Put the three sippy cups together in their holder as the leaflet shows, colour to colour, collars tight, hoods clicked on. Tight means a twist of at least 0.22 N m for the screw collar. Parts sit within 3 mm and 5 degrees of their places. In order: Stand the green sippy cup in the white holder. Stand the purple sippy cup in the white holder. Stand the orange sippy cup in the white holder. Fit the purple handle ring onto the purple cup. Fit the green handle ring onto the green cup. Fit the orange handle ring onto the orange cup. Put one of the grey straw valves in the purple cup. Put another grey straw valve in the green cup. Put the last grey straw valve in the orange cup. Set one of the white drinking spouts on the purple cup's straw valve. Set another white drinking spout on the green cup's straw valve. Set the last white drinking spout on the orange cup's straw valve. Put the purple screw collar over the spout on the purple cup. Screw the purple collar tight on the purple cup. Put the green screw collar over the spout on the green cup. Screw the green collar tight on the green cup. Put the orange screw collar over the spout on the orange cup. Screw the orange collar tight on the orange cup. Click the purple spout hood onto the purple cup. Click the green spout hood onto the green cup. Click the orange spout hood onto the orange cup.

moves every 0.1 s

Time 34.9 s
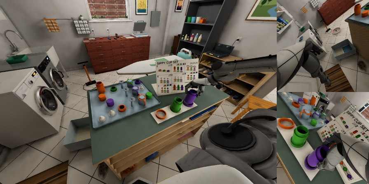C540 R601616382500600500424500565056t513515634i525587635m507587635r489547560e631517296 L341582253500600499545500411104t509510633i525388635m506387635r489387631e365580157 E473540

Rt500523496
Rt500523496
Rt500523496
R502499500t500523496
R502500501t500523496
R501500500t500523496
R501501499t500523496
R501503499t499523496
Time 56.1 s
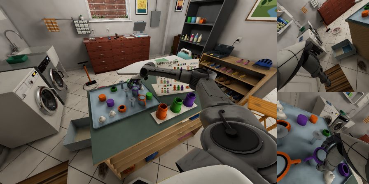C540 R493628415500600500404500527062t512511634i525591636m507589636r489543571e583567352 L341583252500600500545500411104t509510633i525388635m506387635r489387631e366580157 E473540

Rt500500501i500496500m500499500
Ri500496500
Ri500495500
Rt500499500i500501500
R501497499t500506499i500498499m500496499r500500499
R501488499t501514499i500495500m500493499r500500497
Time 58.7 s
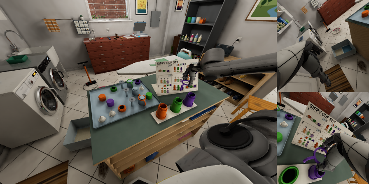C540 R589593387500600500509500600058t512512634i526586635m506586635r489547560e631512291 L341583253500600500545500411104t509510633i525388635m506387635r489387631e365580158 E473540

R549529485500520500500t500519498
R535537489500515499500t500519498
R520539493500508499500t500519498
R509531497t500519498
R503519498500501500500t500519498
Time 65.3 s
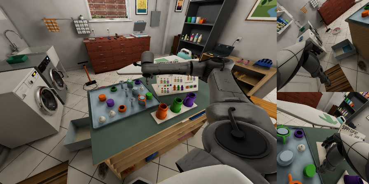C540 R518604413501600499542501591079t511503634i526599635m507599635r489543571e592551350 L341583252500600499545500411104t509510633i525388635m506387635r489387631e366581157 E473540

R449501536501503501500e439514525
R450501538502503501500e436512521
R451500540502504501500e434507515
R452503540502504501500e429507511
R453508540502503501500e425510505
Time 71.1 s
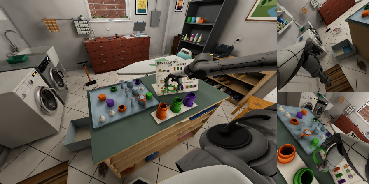C540 R558598379501600500428500569059t512512634i526587635m507587635r489546560e630516299 L341583253500600500545500411104t509510633i525388635m506387635r489387631e365580158 E473540

R540518466499481501500t500518498
R530530475499486501500t500518498
R518530486498492500500t500518498
R508522495t500518498
R502513498499499499500t500518498
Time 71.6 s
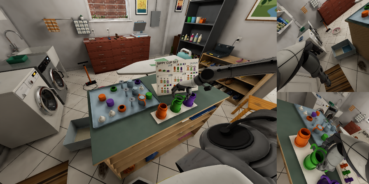C540 R571611367500600499415500552059t512512634i526587635m507587635r489546560e631513292 L341583253500600499545500411104t509510633i525388635m506387635r489387631e365580157 E473540

R500507498t500518498
Rt500518498
R501500499t500518498
Rt500518498
Rt500518498m500491498
Rt500518498
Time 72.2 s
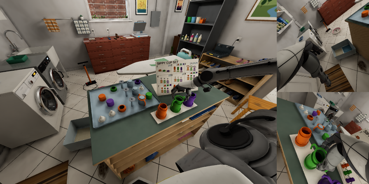C540 R571613367500600499414501552059t512512634i526587635m507587635r489546560e631514294 L341583253500600500545500411104t509510633i525388635m506387635r489387631e365580157 E473540

Rt500518498
R500499499t500518498
R499499499t500518498
Rt500518498
Rt500518498
Rt500518498
Rt500518498
Rt500518498
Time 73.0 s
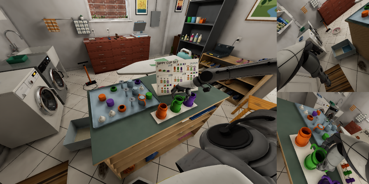C540 R571613367500600499414501551059t512512634i526587635m507587635r489546560e631514294 L341583253500600500545500411104t509510633i525388635m506387635r489387631e365580157 E473540

R501500499502500501500t500518498
R500500499503501501500t500518498
R500500499t500518498
R501501499t500518498
R501503500t500518498
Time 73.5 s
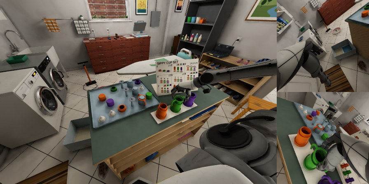C540 R571613368500600502415499552059t512512634i526587635m507587635r489546560e631514293 L341583253500600500545500411104t509510633i525388635m506387635r489387631e365580158 E473540

R501505500t500518498
R500505499t500518498
R500505499t500518498
R501505499t500518498
R501505499t500518498
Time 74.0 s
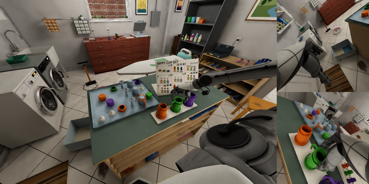C540 R571616368500600502415499552059t512512634i526587635m507587635r489546560e631515295 L341583253500600500545500411104t509510633i525388635m506387635r489387631e365580157 E473540

R501505499t500518498
R500505499t500518498
R500505499t500518498
R501505499t500518498
R501504499t500518498
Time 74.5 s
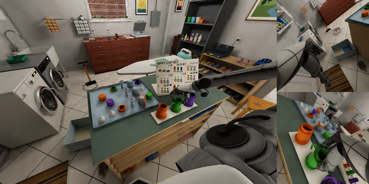C540 R571619368500600502415499552059t512512634i526587635m507587635r489546560e630516297 L341583253500600500545500411104t509510633i525388635m506387635r489387631e365580157 E473540

Rt500518498
Rt500518498
Rt500518498
Rt500518498
Rt500511499i499494500m500495499
R501500499500499500500t500502500i500499500m500499500
R501500499500498500500t500499500i500501500m500501500
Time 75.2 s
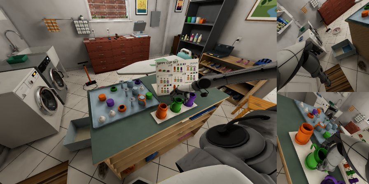C540 R571619368500600502414499552060t512511634i526587635m507587635r489546560e631516297 L341583253500600500545500411104t509510633i525388635m506387635r489387631e365580158 E473540

hold
Ri500501500m500501500
Rt500499500i500501500m500501500
Rt499496500i500504500m500504500
Rt499493500i500509500m500509500r500498504
Rt499495500i499507500m500508500r500499506
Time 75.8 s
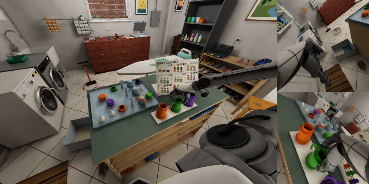C540 R571620368500600502414499551070t511506634i526592635m507592635r489546561e631516297 L341583253500600500545500411104t509510633i525388635m506387635r489387631e365580157 E473540

Rt500499500r500499506
R500496499t500501500i500502500r500499506
R500485499t500499500i500502500m500502500r500499505
R498474500r500499504
R488467503500499500500
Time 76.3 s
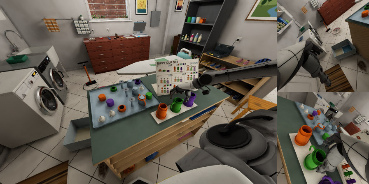C540 R571614368500600502414499551078t511504634i526598635m507598635r489544570e631514294 L341583253500600499545500411104t509510633i525388635m506387635r489387631e365580157 E473540

R476467506500497500500
R463478510499495500500
R453490513499495500500
R450497514500494500500
R450499513500494501500
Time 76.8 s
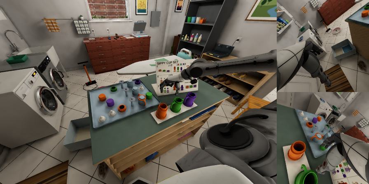C540 R550604374501600501410500543079t511503634i526598635m507599635r489543571e629521305 L341583253500600499545500411104t509510633i525388635m506387635r489387631e365580157 E473540

R450499512500494501500
R450499512500494500500e483529542
R449500513500494500500e477527543
R449503513501494501500
R451509512500494501500
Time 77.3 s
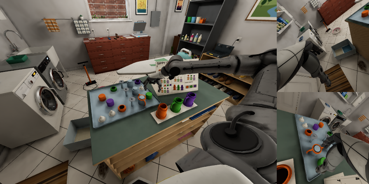C540 R522605381500600500406500533079t511503634i526598635m507599635r489543571e619537327 L341583253500600499545500411104t509510633i525388635m506387635r489387631e365580157 E473540

R456516511500495500500
R468526508501496500500
R481530504501498501500
R492525501
R499516499
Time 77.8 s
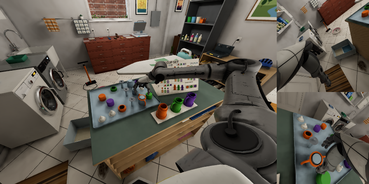C540 R507617385500600499404500527079t511503634i526598635m507599635r489543571e608549339 L341583252500600499545500411104t509510633i525388635m506387635r489387631e366580157 E473540

R502509499
R501505499
hold
hold
hold
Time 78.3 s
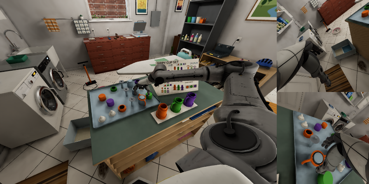C540 R507620385500600500404500527079t511503634i526598635m507599635r489543571e608551340 L341583252500600500545500411104t509510633i525388635m506387635r489387631e366580157 E473540

hold
hold
R502508500500499500500t500502500i500497500m500498500
R503516500i500499500m500499500
R502516500t500508500i500496500m500496500r500500499
R501512500t500502500r500500501
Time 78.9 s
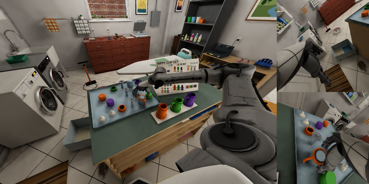C540 R507626385500600500404500526072t512508634i525595635m507596635r489543570e607554340 L341583252500600500545500411104t509510633i525388635m506387635r489387631e366580157 E473540

R501508499t501504500i500495500m500495500
Rt501504500i500495500m500495500r500500501
Ri500495500m500495500
Rt501504500i500495500m500495500
Rt501504500i500495500m500495500
Rt500499500i501500500m500495500
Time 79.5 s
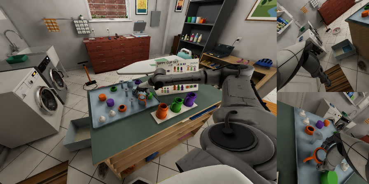C540 R507627385500600500404500526061t512511634i526588635m507588635r489543572e607555340 L341583252500600500545500411104t509510633i525388635m506387635r489387631e366580157 E473540

Rt500503500i500499500m500499500
Rt501511499i499496499m500497499r500500498
Rt501519498i499492499m500494498r500500497
Rt501519498i499491499m500492498r500500497
R500498500t501518498i499490499m500491498r500500497
R500488499t501518498m500491499r500500497
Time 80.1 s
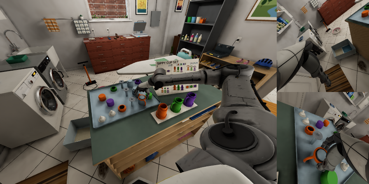C540 R507627385500600500404500526059t512513634i526588635m507588635r489543568e607555340 L341583252500600500545500411104t509510633i525388635m506387635r489387631e366580157 E473540

R501474499t501518498r500500497
R504458497500497500500t501518498i499490500r500500497
R508449493500491500500t501518498r500501497
R516455485500480499500t501518498r500501497
R523467477499470499500t501518498r500501497
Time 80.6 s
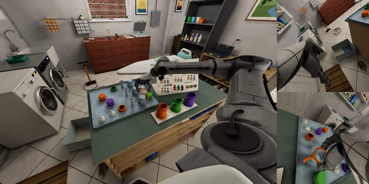C540 R511607382500600501401500512059t512513634i526588636m507588635r489544563e611544337 L341583252500600500545500411104t509510633i525388635m506387635r489387631e366580157 E473540

R527478474499465500500t501519498
R528485474499464501500t501519498r500501498e505491494
R528490474498464500500t501519498
R527493474498464499500t500518498r500502499
R527496474498464499500t500518498
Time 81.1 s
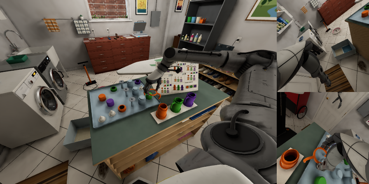C540 R525599368499600501414500449059t512513634i526588636m507588635r489546560e614539333 L341583253500600500545500411104t509510633i525388635m506387635r489387631e365580157 E473540

R528498474499465499500t500518498
R528503474499465499500t500519498
R527508474498465499500t500519498
R524519477498469499500t500519498
R519528482499476499500t500518498e498507503
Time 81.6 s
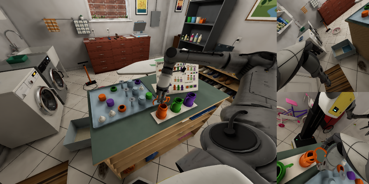C540 R539603355499600501461500408058t512513634i526588636m507588635r489547560e616541332 L341583253500600500545500411104t509510633i525388635m506387635r489387631e366580157 E473540

R511527490499486499500t500518498e496508505
R504518496t500518498
R501511498t500518498
R501506499t500518498
Rt500518498
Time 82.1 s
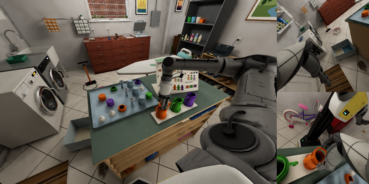C540 R541612353500600500473500404059t512513634i526588636m507588635r489547560e615543333 L341582253500600500545500411104t509510633i525388635m506387635r489387631e365580157 E473540

Rt500518498
Rt500518498
Rt500518498i500490499
Rt500518498
R500500499t500518498
R500501499500500499500t500519498
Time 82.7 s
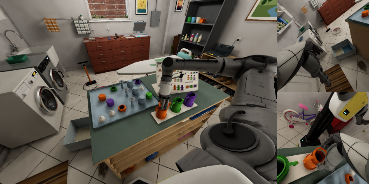C540 R541612353500600500472500404058t512513634i527587636m507587635r489547560e615543333 L341582253500600500545500411104t509510633i525388635m506387635r489387631e365580157 E473540

R500502499t500519498
R501504499t500519498
R501505499t500519498
R501505499t500519498
R501505499t500519498
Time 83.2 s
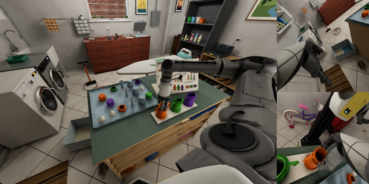C540 R541615353501600499472500404058t512513634i527587636m507587635r489547560e614545333 L341582253500600500545500411104t509510633i525388635m506387635r489387631e365580157 E473540

R500505499t500519498
R500505499t500519498
R501505499t500519498
R501505499t500519498
R501505499t500519498
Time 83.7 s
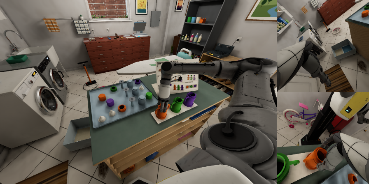C540 R541618353501600499472500404058t512513634i527587636m507587635r489547560e614546334 L341582253500600500545500411104t509510633i525388635m506387635r489387631e365580157 E473540

R501505499t500519498i498491499
R501504499t500519498
Rt500519498
Rt500519498
Rt500519497
Rt500518498
R500501500500499500500t500508500i500496500m500496500
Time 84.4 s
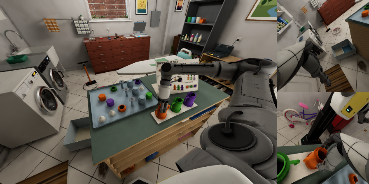C540 R541619353501600500473500404058t512513634i526588635m507587635r489547560e614547334 L341582253500600500545500411104t509510633i525388635m506387635r489387631e365580157 E473540

R500500500t500499500i500499500m500499500
R501500499500499500500i500501500m500501500
hold
Rt500501500i500501500m500501500
Rt500499500i500502500m500502500
Rt499495500i500506500m500506500r500499501
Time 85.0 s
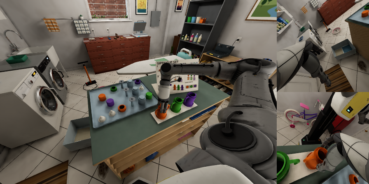C540 R541619353501600500474500403063t512510634i526589635m507589635r489547560e614547334 L341582253500600500545500411104t509510633i525388635m506387635r489387631e365580157 E473540

Rt499492500i500507500m500508500r500498505
Rt499495500m500506500r500497507
Rr500497507
R500494500t501505500i499496500m500495500r500499507
R500482500t501509500i499492500m500491500
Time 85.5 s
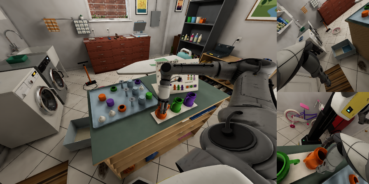C540 R541619353501600500474500403075t511505634i526596636m507596635r489543569e614547334 L341582253500600500545500411104t509510633i525388635m506387635r489387631e365580157 E473540

R494472502500503500500t502511500i500489500m500489500
R481467507500508500500t502511500i500489500m500489500
R469472513500513500500t502510500i500489500m500489500
R460483517500517501500t502510500i500489500m500489500
R457493518500518501500t501509500i500493500m500495500
